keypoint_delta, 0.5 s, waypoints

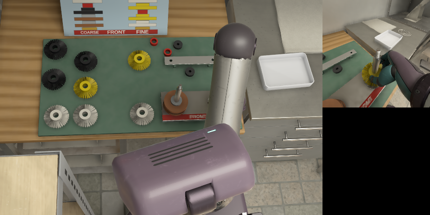R 332 1305 604, -26 87 43, 85 0 52, 21, tips 16 21 124, 15 71 125, 7 45 63, -10 43 56, -22 42 52. Base. Camera 1411, 7 92 39, 100 -8 0

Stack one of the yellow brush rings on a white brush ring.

R500518499503500503496500498t500500500i500500500m500500499r500500500l500500500 B500500500
